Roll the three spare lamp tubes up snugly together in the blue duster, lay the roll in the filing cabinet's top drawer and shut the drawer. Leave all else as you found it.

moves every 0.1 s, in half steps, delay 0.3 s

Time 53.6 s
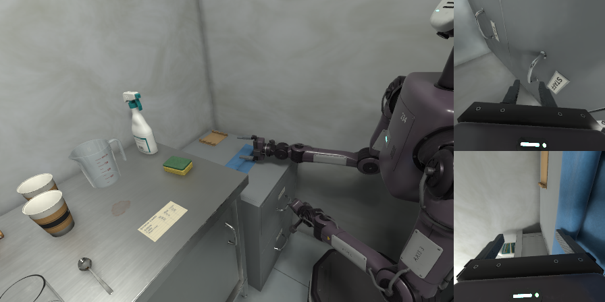C533 R498651492407503536503600499109e631645434 L557710439486558580443429541040e586645313

hold
hold
L498500499
hold
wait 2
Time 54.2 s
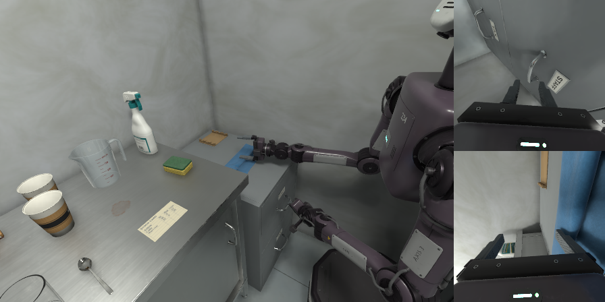C533 R498651492407503536503600499109e631645434 L557710439486558580443429541040e586645313

R500492500
R496482502
R474478516
R448480532
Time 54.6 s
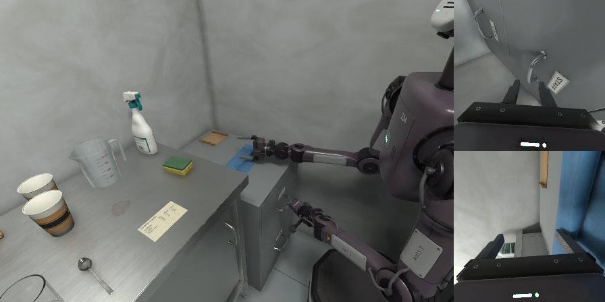C533 R498651492407503536503600499109e631645434 L557710439486558580443429541040e586645313

R427488544500500503500e418476535
R417494551e407464541
R417496551500500503500e405452548
R426500548e413446546 L501498498
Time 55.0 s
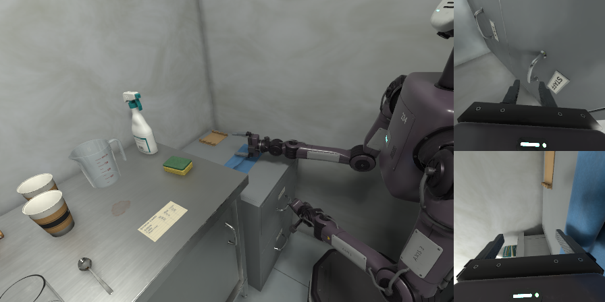C533 R490647497407503536503600499110e625644438 L557710439486558580443429541040e586645313

R461512527
R502522501
R536516477
R556502463502500501500
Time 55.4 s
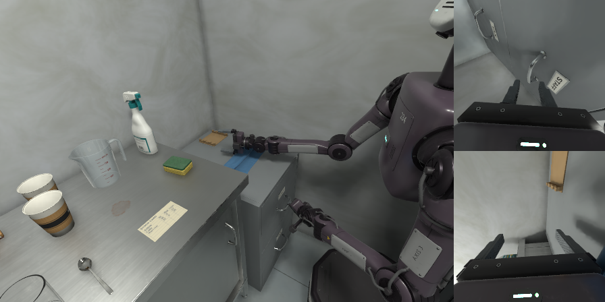C533 R472648508407501536501600499110e605634447 L557710439486558580443429541040e586645313

R565504458
R565506458
R567506457
R567506457e565522458
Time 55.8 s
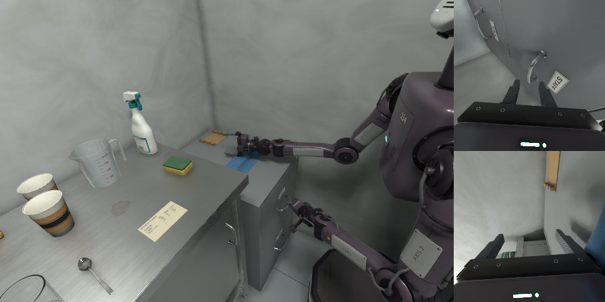C533 R480650503407500536501600500109e611637445 L557710439486558580443429541040e586645313

R566506456
R566506456
R567506457
R567506457
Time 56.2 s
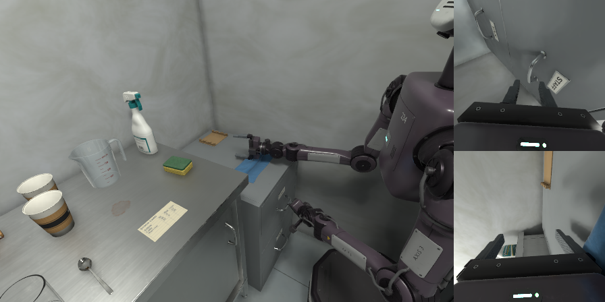C533 R494650494407501536501600500109e625644437 L557710439486558580443429541040e586645313

R566506459
R562506461
R549508469e543496467
R533506477
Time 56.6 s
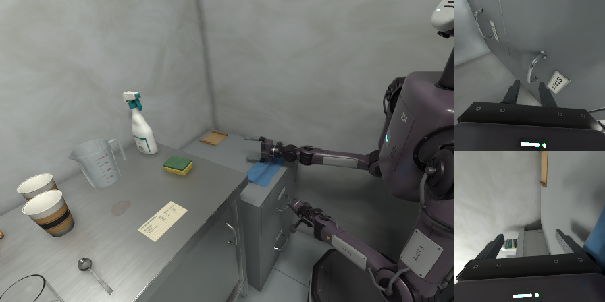C533 R508650485407501536501600500109e640646429 L557710439486558580443429541040e586645313

R518506488
hold
hold
hold
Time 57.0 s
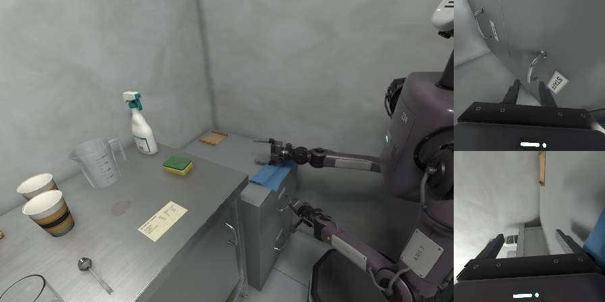C533 R517650480407501536501600500109e650645423 L557710439486558580443429541040e586645314

hold
R507498497
R513490492
R535486476498500496500
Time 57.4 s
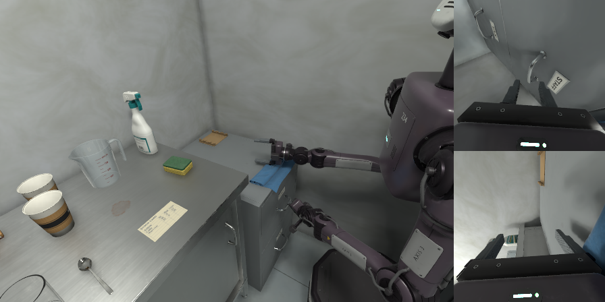C533 R517650480407501536501600500109e651645422 L557710439486558580443429541040e586645314

R559484459497500493500
R579490448497500490500
R585498443495500489500
R578506445495502489500e573460449
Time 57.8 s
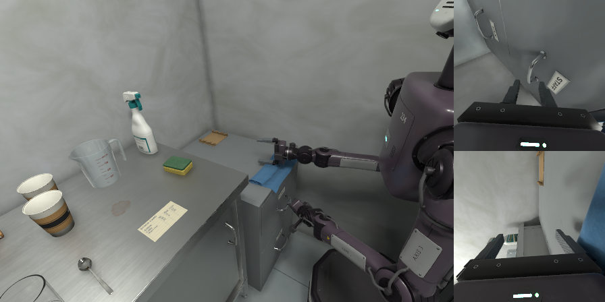C533 R522648476407504536503600499110e655644420 L557710439486558580443429541040e586645313

R564512455497502488500e556462452
R529528476495504487500
R496540499494506488500
R468528521497510493500
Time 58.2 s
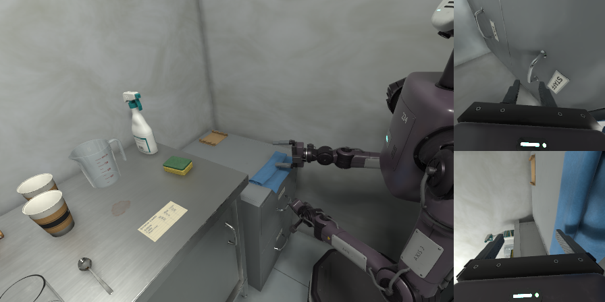C533 R540649465408513537512599495110e672636410 L557710439486558580443429541040e586645313

R452510532500512497500
R446500535500510500500
R443498535500508500500
R442500537500508500500
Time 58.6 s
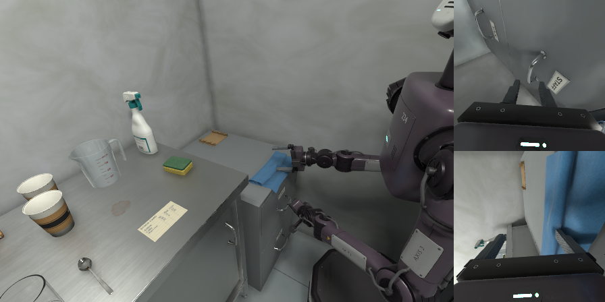C533 R537655466411520541518598491110e671636407 L557710439486558580443429541040e586645314

R441498539500506500500
R439498540500504500500e427516524
R439498540
R438498539500502500500
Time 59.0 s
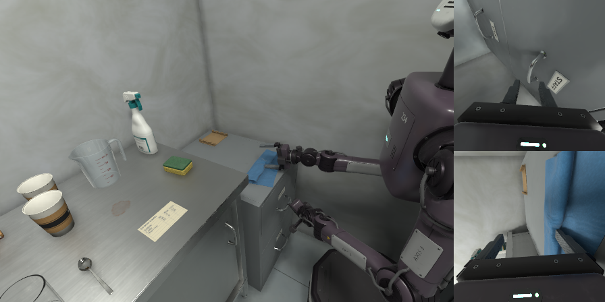C533 R524655474414520547518598490110e655642410 L557710439486558580443429541040e586645313

R438498539500504500500
R439498540500504500500
R443498538
R455498529500502500500
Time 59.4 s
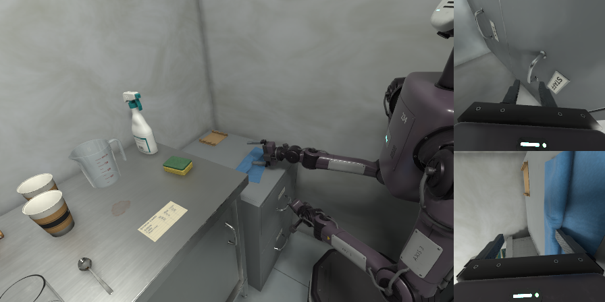C533 R510655483415520549518598490110e640645417 L557710439486558580443429541040e586645313

R471498516e461494509
R488496506
hold
hold
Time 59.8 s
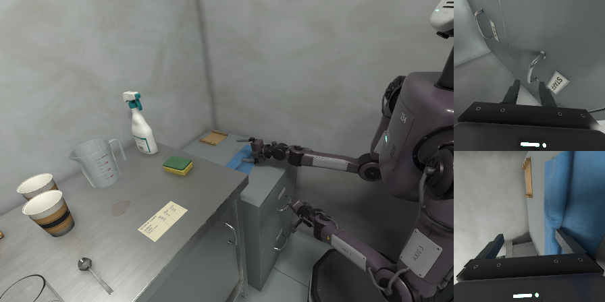C533 R498655491416521550518598489110e625644424 L557710439486558580443429541040e586645313

hold
hold
R504488498503500502500
R504474498504498505500
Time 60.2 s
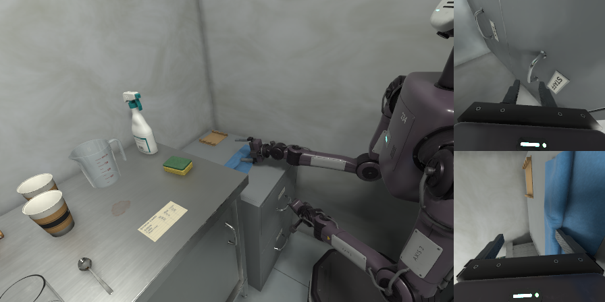C533 R497655492416521550518598489110e625644424 L557710439486558580443429541040e586645313

R498464503505494511500
R482462514506490512500
R450472533508486513500
R422486550507484515500
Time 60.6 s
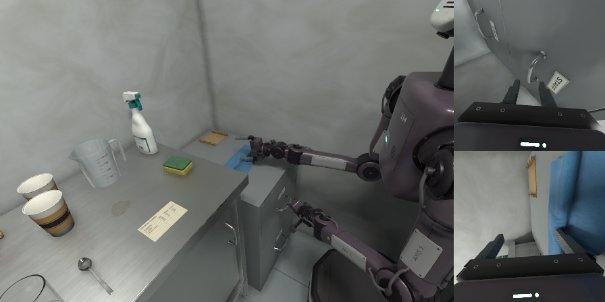C533 R497651492415517550515598491110e625644424 L557710439486558580443429541040e586645313

R413496556505484513500
R424500549506486512500
R463508525504492508500
R500516500
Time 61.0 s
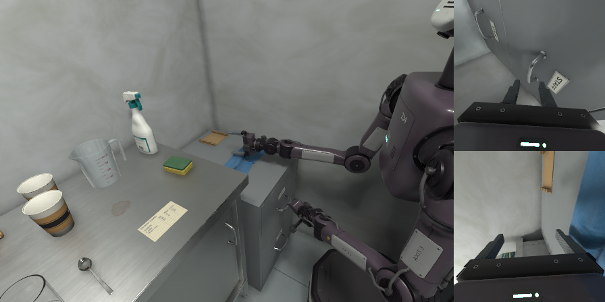C533 R485647500409506541505600498110e618642435 L557710439486558580443429541040e586645313

R523512482
R532502476e525516479
R535498476e530518475
R535498478e531516478
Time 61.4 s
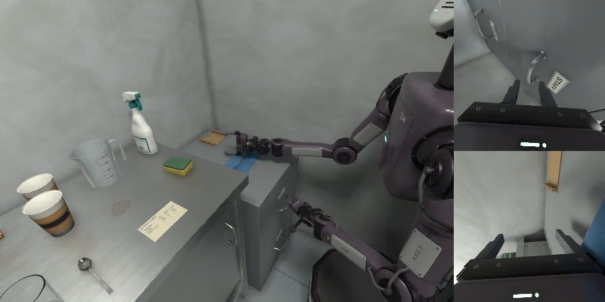C533 R479650504407500537500600500110e611638443 L557710439486558580443429541040e586645313

R535498478
R533498477
R526498481
R516498487
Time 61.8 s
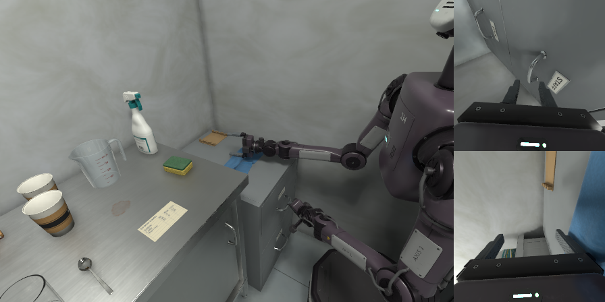C533 R486650500407501537501600500110e616641439 L557710439486558580443429541040e586645313

R507498493
hold
hold
R497492500
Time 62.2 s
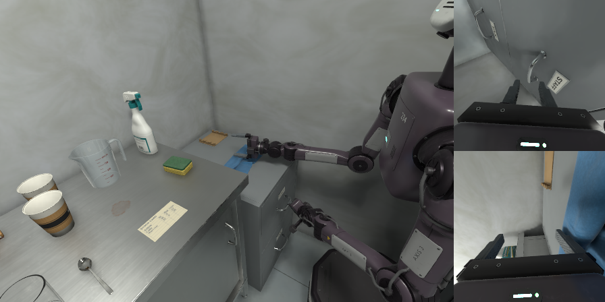C533 R491650496407501537501600500110e622643436 L557710439486558580443429541040e586645313

R488486506
R465488522
R444492537
R444502537
R460512525
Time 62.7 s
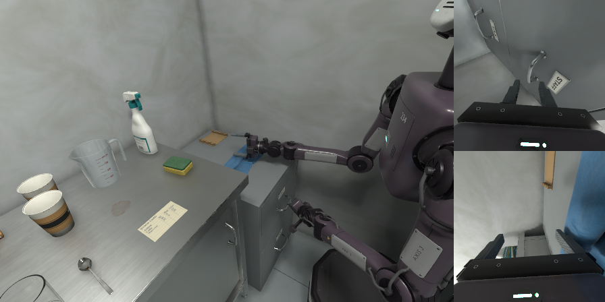C533 R489649497407501537501600500110e621643436 L557710439486558580443429541040e586645313

R492510504
R519502487
R532502479
R532500479
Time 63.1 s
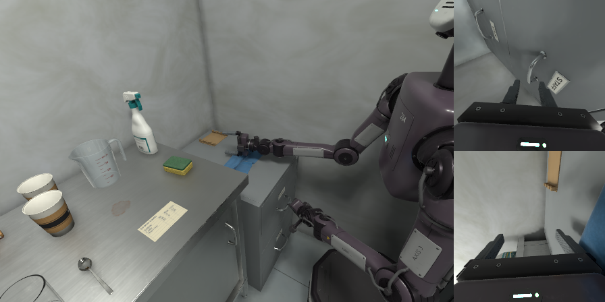C533 R478650504407501536501600500110e609637444 L556710439486558580443429541040e586645313

R531500478e526514477
R531500478e526514477
R532500479e528512481
R531500480e527510483
